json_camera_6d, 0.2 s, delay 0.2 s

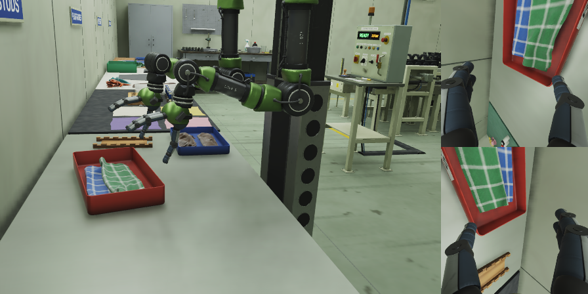R -332 -91 1386, -67 73 -10, -60 -63 -50, 126, tips 0 -75 145, 12 74 147, -12 74 146. L -207 -11 1132, -67 73 -10, 61 62 49, 126, tips 0 75 145, 12 -74 146, -12 -74 147. Base. Camera 1316, 4 -96 -29
{"right": {"position": [-0.332, -0.091, 1.386], "rotation": [0.426, 0.272, -0.863, -0.603, -0.625, -0.495], "gripper": 0.126, "thumb": [0.000, -0.075, 0.145], "index": [0.012, 0.074, 0.147], "middle": [-0.012, 0.074, 0.146]}, "left": {"position": [-0.207, -0.011, 1.132], "rotation": [-0.426, -0.270, 0.864, 0.607, 0.623, 0.494], "gripper": 0.126, "thumb": [0.000, 0.075, 0.145], "index": [0.012, -0.074, 0.146], "middle": [-0.012, -0.074, 0.147]}, "base": [0.000, 0.000, 0.000]}

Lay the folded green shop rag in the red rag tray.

{"right": {"position": [-0.285, -0.110, 1.416], "rotation": [0.426, 0.274, -0.862, -0.563, -0.665, -0.490], "gripper": 0.126, "thumb": [0.000, -0.075, 0.145], "index": [0.012, 0.073, 0.147], "middle": [-0.012, 0.074, 0.146]}, "left": {"position": [-0.151, -0.023, 1.142], "rotation": [-0.426, -0.270, 0.863, 0.568, 0.663, 0.488], "gripper": 0.126, "thumb": [0.000, 0.075, 0.145], "index": [0.012, -0.074, 0.146], "middle": [-0.012, -0.074, 0.146]}, "base": [0.000, 0.000, 0.000]}
